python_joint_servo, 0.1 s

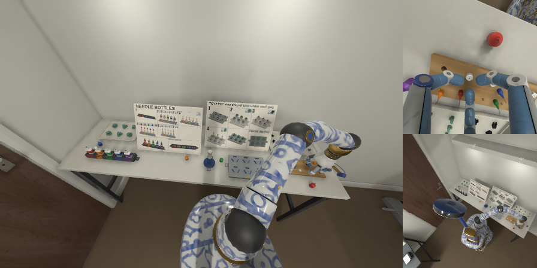R joints 46 65 -49 67 48 69 -155, 257 -552 815, 1 2 -100, 50 87 2, 24, tips 0 -20 133, 17 10 132, -17 10 132. Torso joints 483. Base. Camera 18 134 1507, 67 -14 -73, -20 -98 0
arm.servo_j([0.807, 1.127, -0.860, 1.175, 0.836, 1.201, -2.711])
arm.gripper.move(0.024)
arm.move_thumb(0.000, -0.020, 0.133)
arm.move_index(0.017, 0.010, 0.132)
arm.move_middle(-0.017, 0.010, 0.132)
torso.move(0.483)
base.move(0.000, 0.000, 0.000)

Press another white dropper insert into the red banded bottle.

arm.servo_j([0.807, 1.128, -0.859, 1.176, 0.836, 1.199, -2.711])
arm.move_thumb(0.000, -0.020, 0.134)
arm.move_index(0.018, 0.010, 0.132)
